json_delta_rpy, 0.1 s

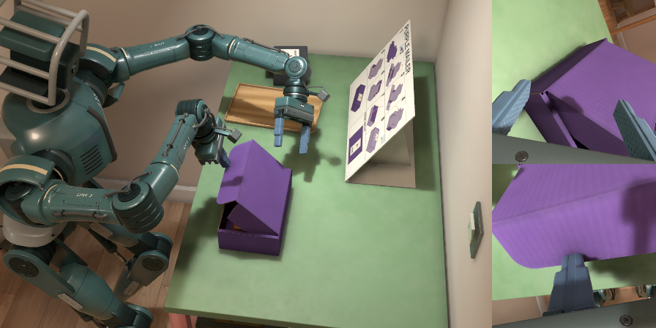R 441 31 166, 29 19 -94, -1 -98 -20, 0. L 599 133 145, 1 -82 -58, -63 -45 63, 90. Base. Camera 713 -1127 1391, -13 68 -72, 99 15 -3

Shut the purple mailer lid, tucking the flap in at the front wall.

{"left": {"position": {"x": -0.3, "y": -5.3, "z": -0.4}, "rotation": {"roll": 0.0, "pitch": 0.0, "yaw": -0.3}}}
